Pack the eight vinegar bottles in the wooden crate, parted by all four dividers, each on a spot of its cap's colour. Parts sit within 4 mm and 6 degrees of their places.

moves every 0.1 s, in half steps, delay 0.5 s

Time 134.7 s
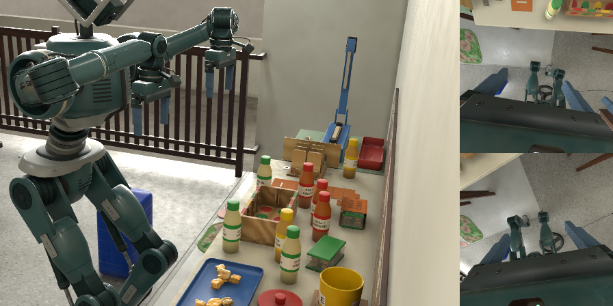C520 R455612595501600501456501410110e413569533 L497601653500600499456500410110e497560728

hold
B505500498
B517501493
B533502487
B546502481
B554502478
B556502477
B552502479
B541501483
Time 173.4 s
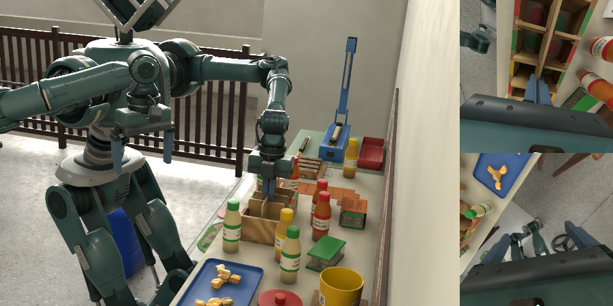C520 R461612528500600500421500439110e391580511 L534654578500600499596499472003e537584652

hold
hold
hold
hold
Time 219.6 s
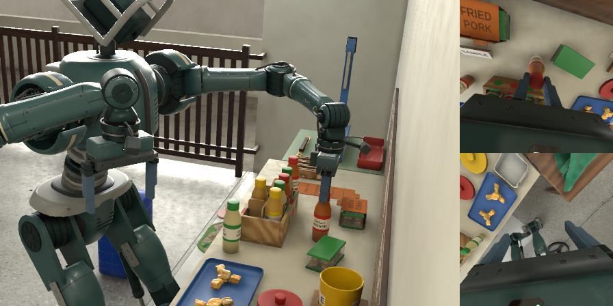C520 R458612481500600500421500439110e388581464 L569644569500600499473499404028e541585640

L486394500
L466402499e488450498
L437426500
L411454502
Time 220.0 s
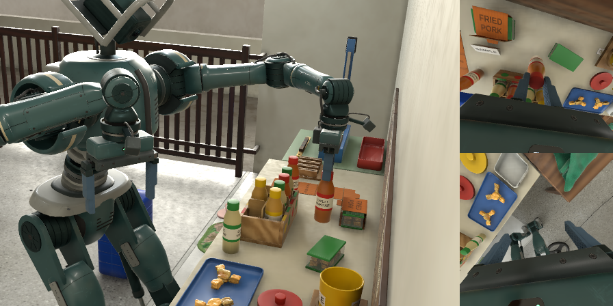C520 R458612481500600500421500439110e388580464 L569627569500600498473499404027e540579639

L396478504
L391492501
L389500500
L392508501500502502500e495486505
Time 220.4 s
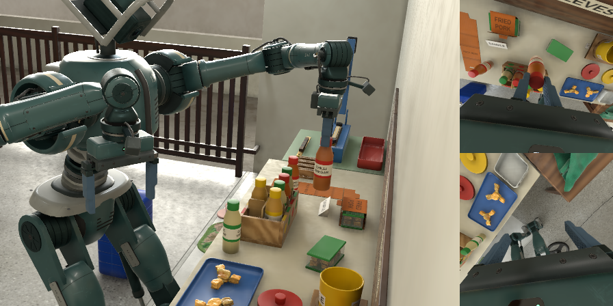C520 R458612481500600500421500439110e388580463 L564605569501600499473500404027e538569638

L411520500e498494502
L435528500
L465522501
hold
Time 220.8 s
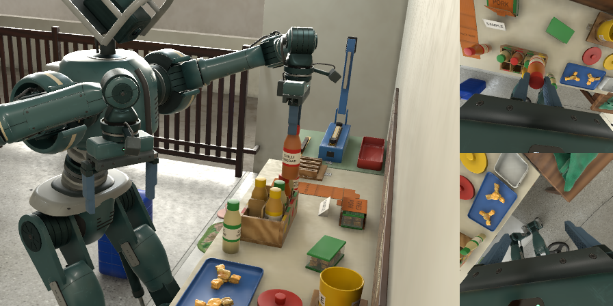C520 R458612481500600500421500439110e388580464 L542601569501600500473500404027e537566642

hold
hold
L500528498
L500556498
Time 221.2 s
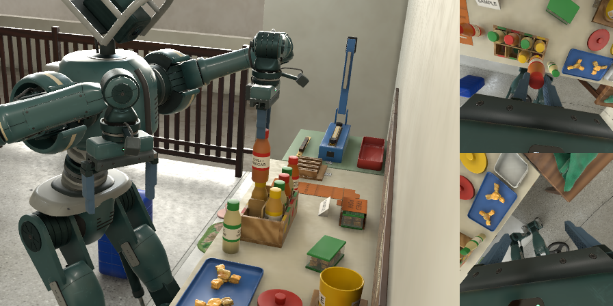C520 R458612481500600500421500439110e388580464 L525605569501600500472500404027e537565643

L500566500
L500558500
L498548500
L498542500
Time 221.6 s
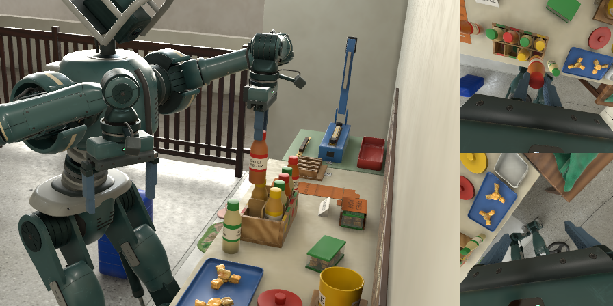C520 R458612481500600500421500439110e388580464 L525606569501600499472499404027e537565643

L500548502e504516503
L500560500e504518501
L500570500
L498574500
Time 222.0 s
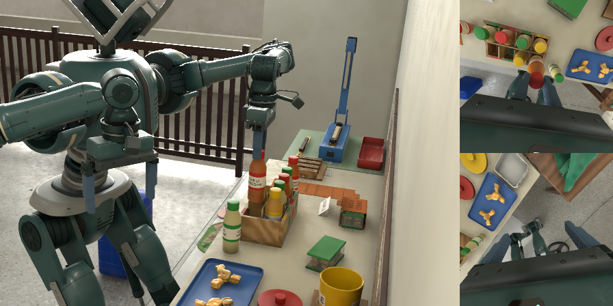C520 R458612481500600500421500439110e388580464 L525620569500600499472500404027e539572643

L498560502
L500540502
L500518500
hold
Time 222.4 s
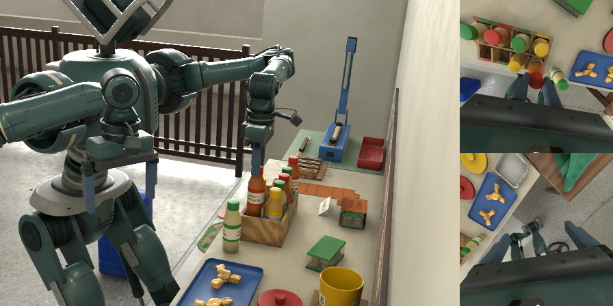C520 R458612481500600500421500439110e388580464 L525631569501600499472500404027e539575643

hold
L500500500500498502511
hold
L500500500498500500500
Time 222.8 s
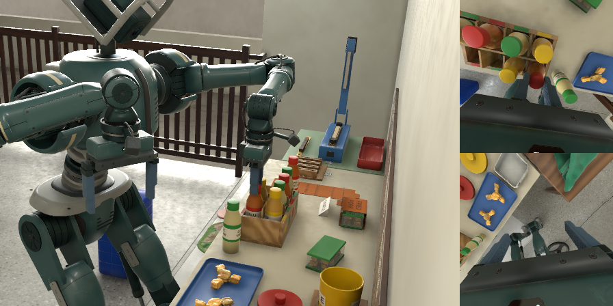C520 R458612481500600500421500439110e388580464 L525642569500600499472500404028e540581643

hold
L500500500500500500500
hold
hold
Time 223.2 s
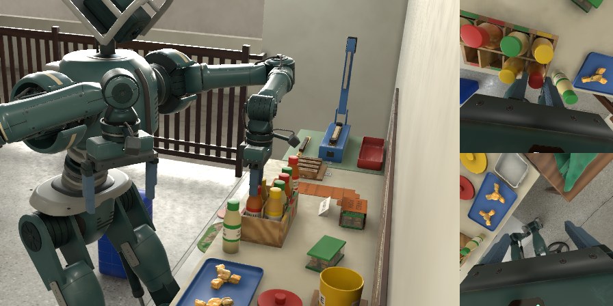C520 R458612481500600500421500439110e388580464 L525642569500600500473500404037e540581643

L500470500500500500510
L499442496
L484430475
L463442452
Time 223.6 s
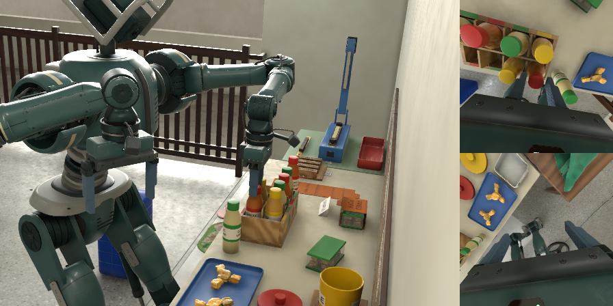C520 R458612481500600500421500439110e388580464 L525642569500600499473499404039e540581643

L447470429e493470416
L442498422
L453528438
L470544461
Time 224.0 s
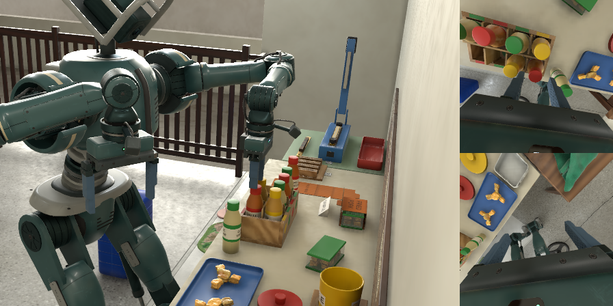C520 R458612481500600500421500439110e388580464 L524635569500600499473499404049e540579643

L487534482
L497514495
hold
hold
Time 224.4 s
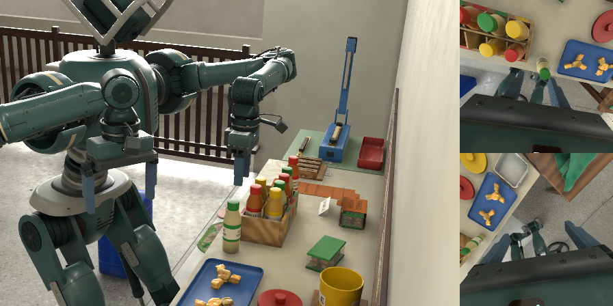C520 R458612481500600500421500439110e388580464 L514630554500600499472499404049e539573628

L500520500500502498500
L498540500
L498544500
L500536500500500500475
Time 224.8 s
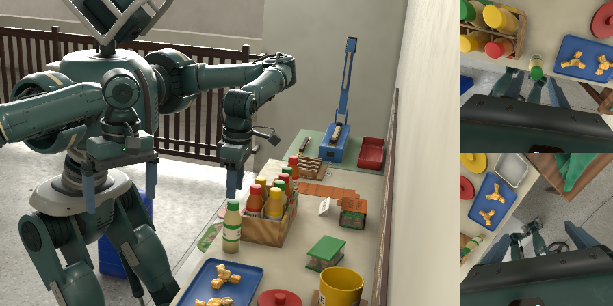C520 R458612481500600500421500439110e388580464 L511635551500600499473499404049e538576621

L500522500
L500510500
hold
hold
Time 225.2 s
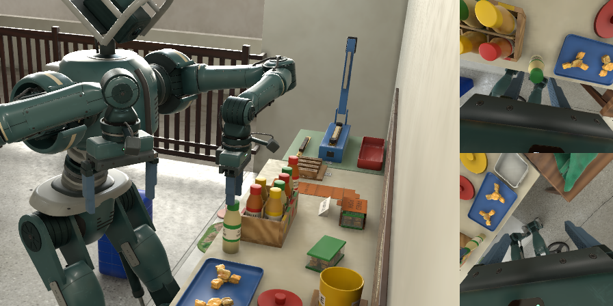C520 R458612481500600500421500439110e388580464 L511641550501600499472500404049e538578620

hold
hold
L500500500500500500495
hold
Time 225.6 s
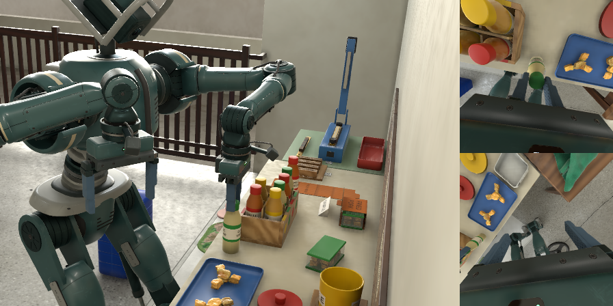C520 R458612481500600500421500439110e388580464 L511645550501600499472500404028e539581620

hold
L500480500
L500454500
L500426500
L500410498
L502400498
L502398500e487446504
L503398507
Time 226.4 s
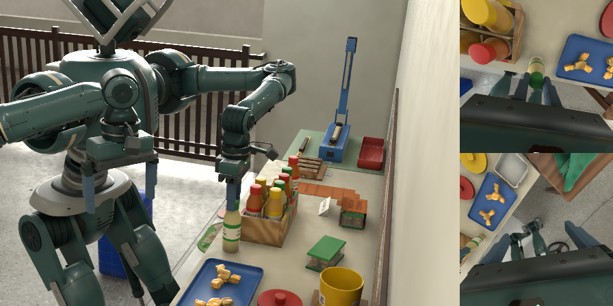C520 R458612481500600500421500439110e388580464 L511644550501600500472500404028e539580620

L508402515
L520420540500498500500
L532440564
L542466582
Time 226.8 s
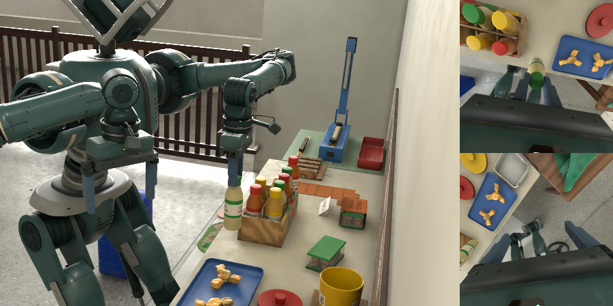C520 R458612481500600500421500439110e388580464 L511626550501600499472500404027e537572621

L544486590e505508594
L544496592e501514597
L544498592e495518596
L544502592e489524591
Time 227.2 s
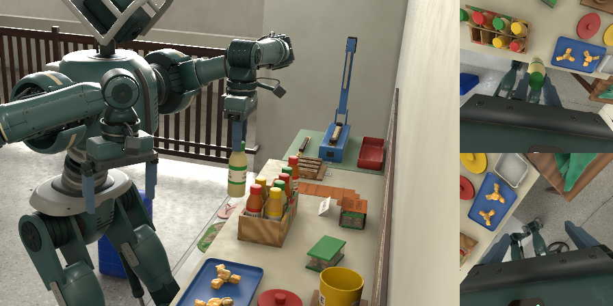C520 R458612481500600500421500439110e388580464 L513606554501600499472500404028e535563626

L543508588e486528589
L535518572
L524526550502500500500
L512520524
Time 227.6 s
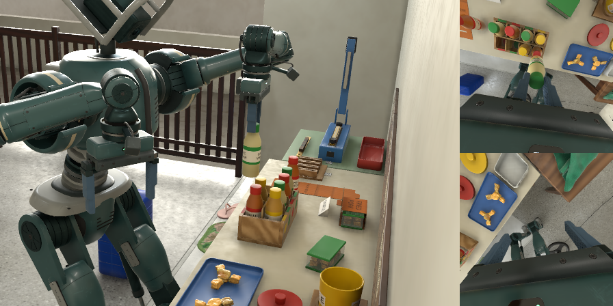C520 R458612481500600500421500439110e388580464 L522601573501600499472499404028e536564645

hold
L500498500
L500498500
hold
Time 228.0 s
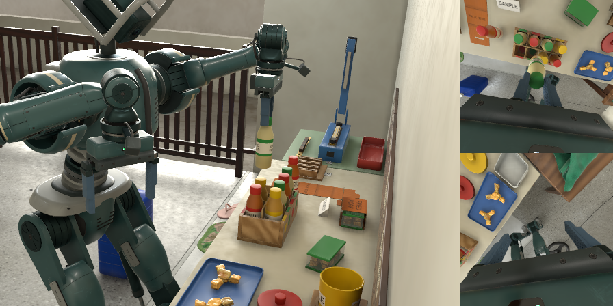C520 R458612481500600500421500439110e388580464 L530603591501600499472499404028e533570663

hold
L500526498
L502554498
L502564500
L500556500498500500500
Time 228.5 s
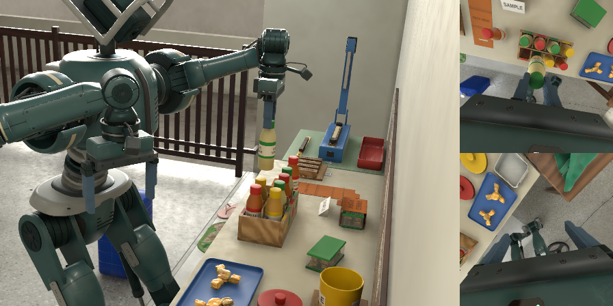C520 R458612481500600500421500439110e388580464 L532606594501600500472500404028e533572666

L498546500
L498542500
L500550500e499510504
L500560500
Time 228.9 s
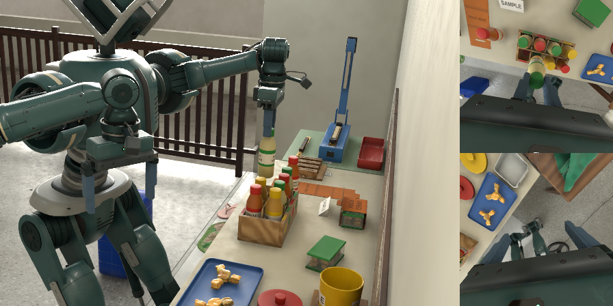C520 R458612481500600500421500439110e388580464 L532613594501600500473500404028e533574667

L500570500
L498574502
L498558500
L500538500
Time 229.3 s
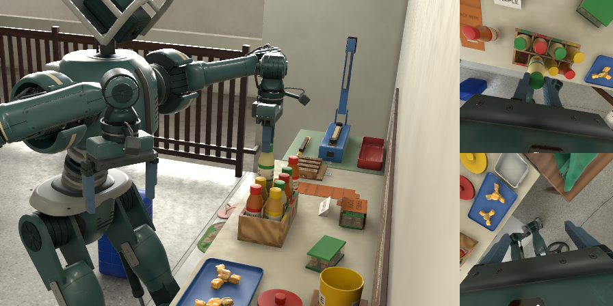C520 R458612481500600500421500439110e388580464 L532624594501600499473499404028e533579669

L500518500
hold
hold
hold
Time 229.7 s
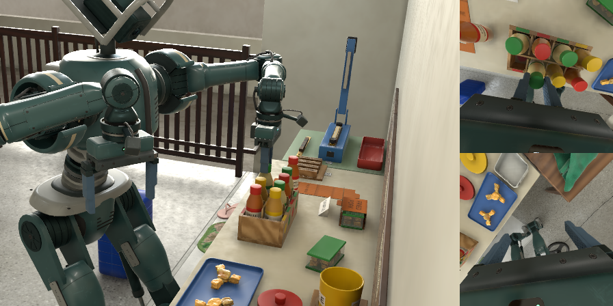C520 R458612481500600500421500439110e388580464 L532639594501600499473499404028e533583669

L500500500500500500511
hold
hold
hold
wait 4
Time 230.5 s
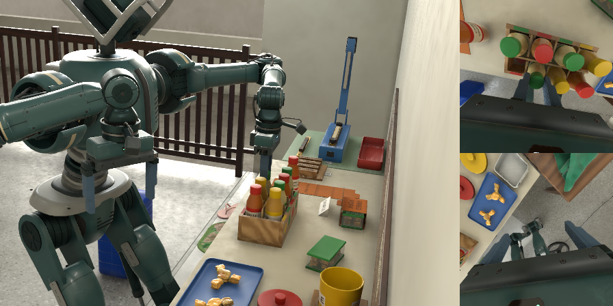C520 R458612481500600500421500439110e388580464 L532642594501600499473499404028e533586670

hold
hold
L500472500
L501444504500500500510
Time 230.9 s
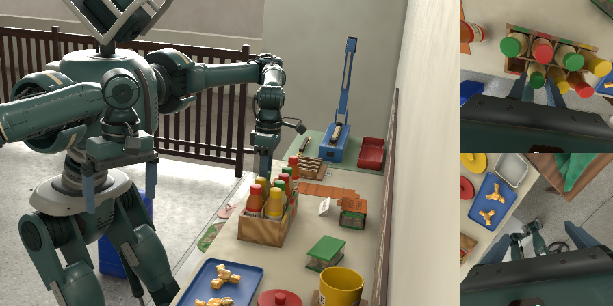C520 R458612481500600500421500439110e388580464 L532642594501600499473499404039e533586670

L515432523
L529440547
L543464570502500502500
L551486585
L554500592
L556502594
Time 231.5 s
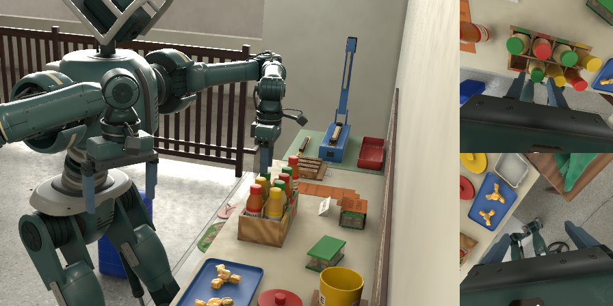C520 R458612481500600500421500439110e388580464 L532635595501600499472499404048e533584670

L554506592
L551514587
L538530565
L524542538
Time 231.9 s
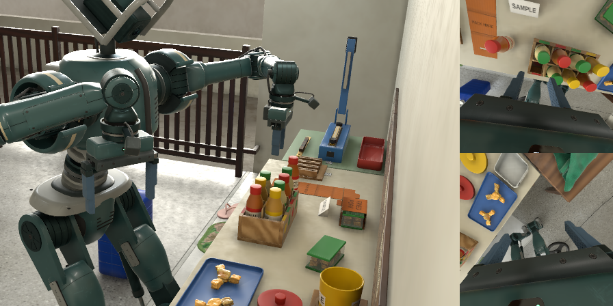C520 R458612481500600500421500439110e388580464 L542628610500600499473499404049e527584681

L512532516
hold
hold
hold
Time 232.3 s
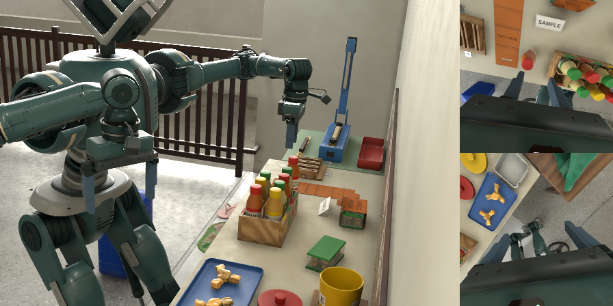C520 R458612481500600500421500439110e388580464 L553630629500600499473499404049e517587693

L500520500
L502540500
L502546500500502500500
L500536500500502500475
L500522500
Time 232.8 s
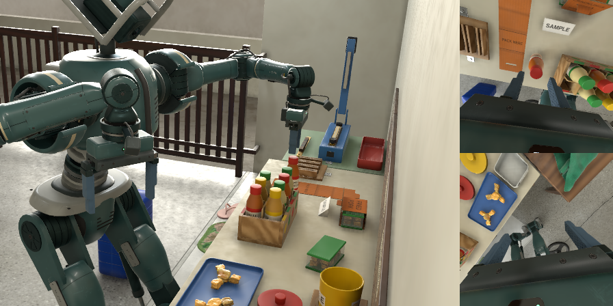C520 R458612481500600500421500439110e388580464 L555635632500600499473500404049e514588695

L500510500
L500502500
hold
hold
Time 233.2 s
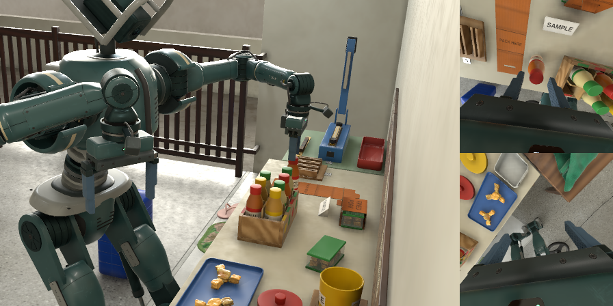C520 R458612481500600500421500439110e388580464 L555642632500600500472500404049e514589695

L500476500500500500494
L500450500
L500420498
L502402498
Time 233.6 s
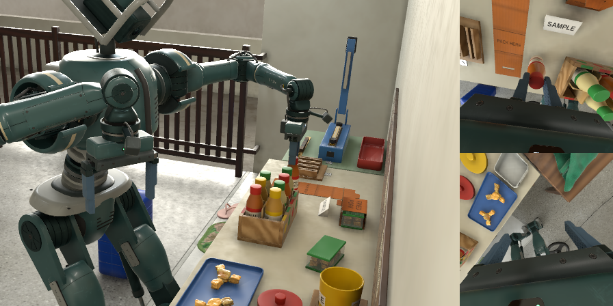C520 R458612481500600500421500439110e388580464 L555645632500600500472500404028e514589695

L502390498e510478487
L500388498500498500500e515474484
L492392489e520472479
L480404472
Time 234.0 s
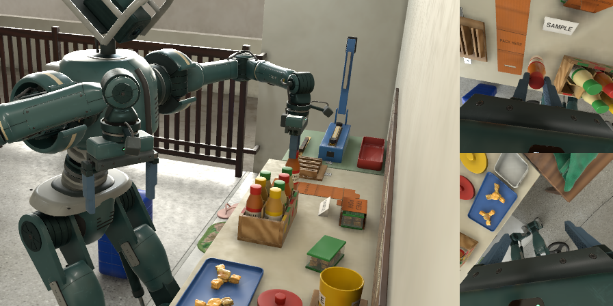C520 R458612481500600500421500439110e388580464 L555638632500600500472500404028e514589695

L462426447
L447456427
L436482417
L436500417e527474458
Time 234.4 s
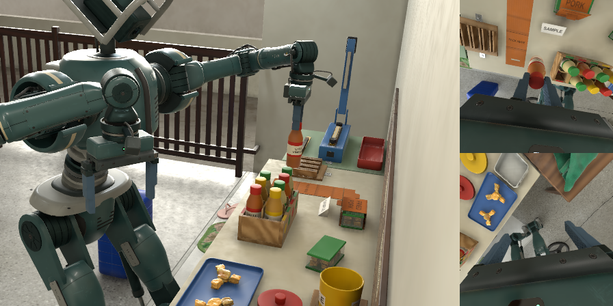C520 R458612481500600500421500439110e388580464 L555615632500600500472500404028e516585693

L446518431
L462528449
L480522472
L493508491
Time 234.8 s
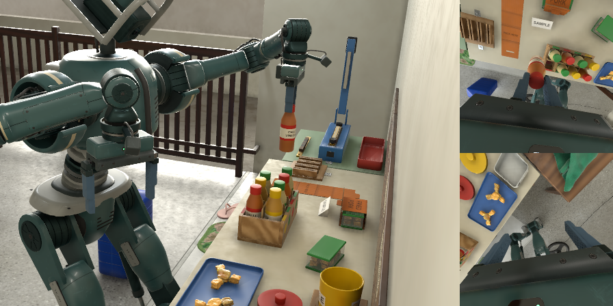C520 R458612481500600500421500439110e388580464 L546602620500600500472500404028e523579686

hold
hold
L500528500
L500556500
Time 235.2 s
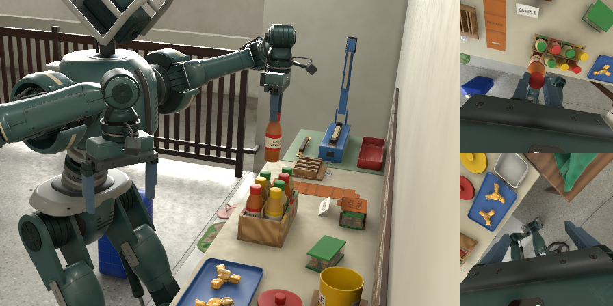C520 R458612481500600500421500439110e388580464 L536606607500600500472500404028e528575678

L500564500
L500556500
L498546500
L500540500
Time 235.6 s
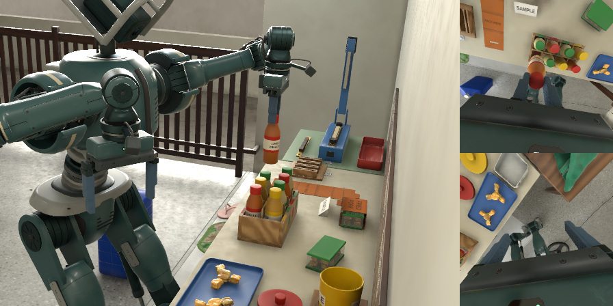C520 R458612481500600500421500439110e388580464 L536606606500600500472500404028e528576677

L500548500
L498560500
L498572502
L500574502
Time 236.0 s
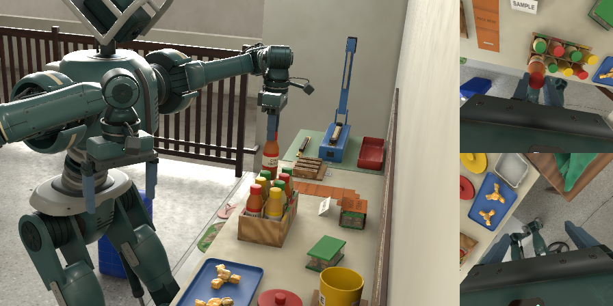C520 R458612481500600500421500439110e388580464 L536620606500600500472500404028e527581679

L500558502e497508506
L500538500e500504502
L500516498
L498506500
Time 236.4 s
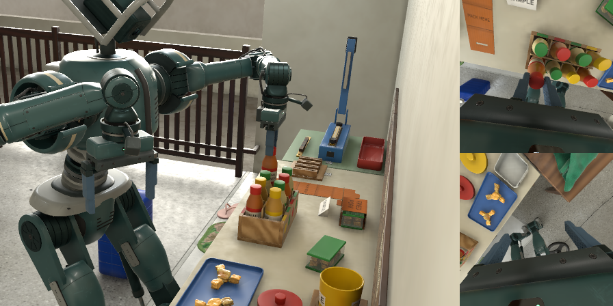C520 R458612481500600500421500439110e388580464 L536631606500600500472500404028e527584680

hold
hold
L500500500500500500511
hold
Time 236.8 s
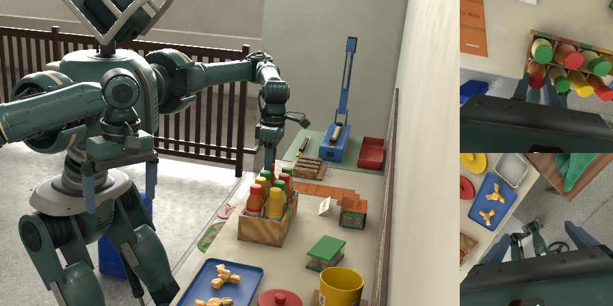C520 R458612481500600500421500439110e388580464 L536642606500600500472500404028e527586681

hold
hold
hold
hold
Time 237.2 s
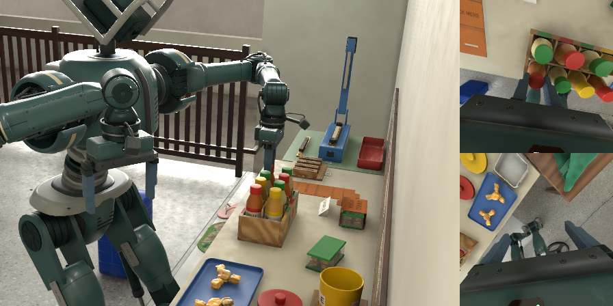C520 R458612481500600500421500439110e388580464 L535642606500600500472500404032e527587681

L500476500
L500452500500500500540
L500430500500500500540
L496418501500500500535
L483414505
L466420509
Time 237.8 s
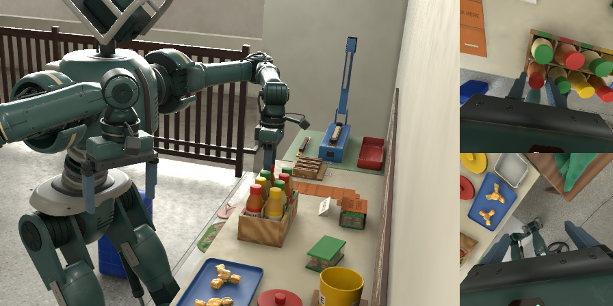C520 R458612481500600500421500439110e388580464 L535641606500600500472500404039e527586681

L449430514
L438442518e488474510
L442456519
L453470515
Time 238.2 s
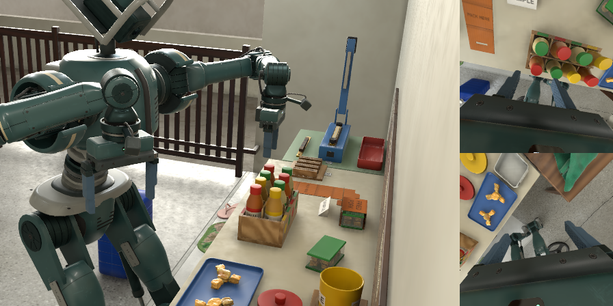C520 R458612481500600500421500439110e388580464 L535627606500600499472499404068e527583681

L474486508
L491496503
hold
hold
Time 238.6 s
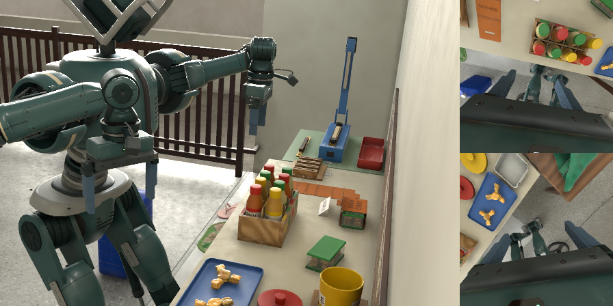C520 R458612481500600500421500439110e388580464 L524613610501600499472500404080e525579682

hold
hold
hold
hold
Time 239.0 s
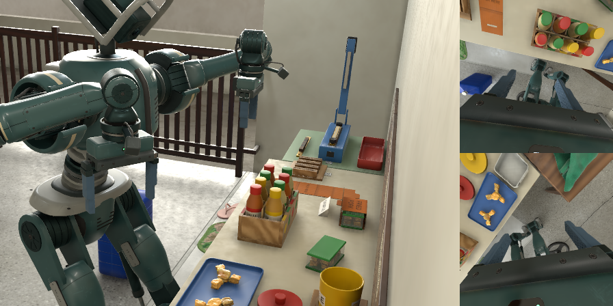C520 R458612481500600500421500439110e388580464 L519610611500600500472500404080e524577683

hold
hold
hold
hold
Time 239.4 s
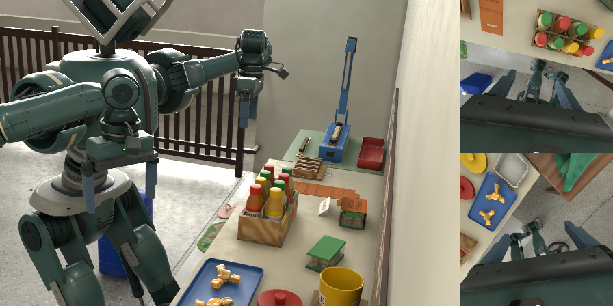C520 R458612481500600500421500439110e388580464 L519610611500600500472500404080e524577683

hold
hold
hold
hold
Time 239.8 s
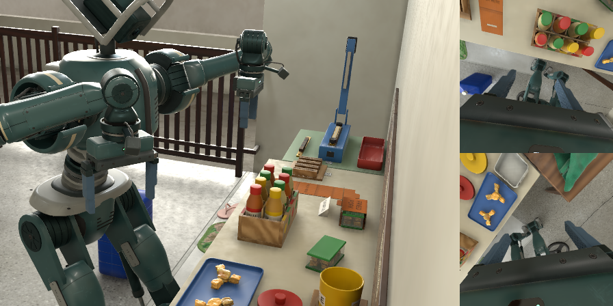C520 R458612481500600500421500439110e388580464 L519610611500600500472500404080e524577683

done
